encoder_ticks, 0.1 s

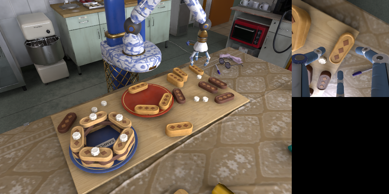R joints -49 34 -1 109 0 38 -34, 355 329 83, 0 -1 -100, 14 99 -1, 86, tips 0 -51 147, 44 26 147, -44 25 147. Torso joints 512. Base. Camera 1100 -638 706, -64 45 -62, 58 81 -1
1493,2435,2041,3286,2046,2475,1663,86,0,-51,147,44,26,147,-44,25,147,512,0,0,2048

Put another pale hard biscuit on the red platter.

1484,2472,2046,3270,2046,2449,1653,87,0,-51,147,44,26,147,-45,26,147,512,0,0,2048
